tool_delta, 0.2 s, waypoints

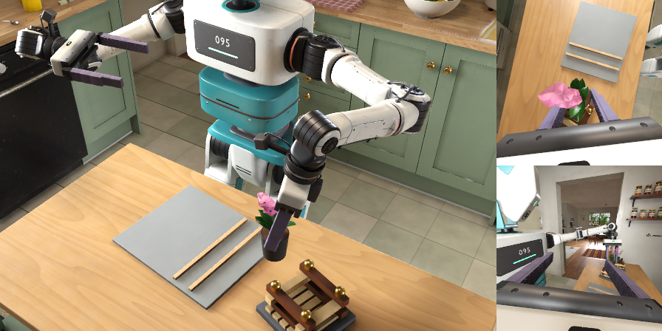R -274 570 1111, 96 7 -27, -28 13 -95, 128. L 48 761 759, -25 97 6, 25 0 97, 57. Base. Camera 952, 0 61 79, 100 1 0

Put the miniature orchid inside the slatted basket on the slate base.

R500500500 L459479488507500474498 B500500500
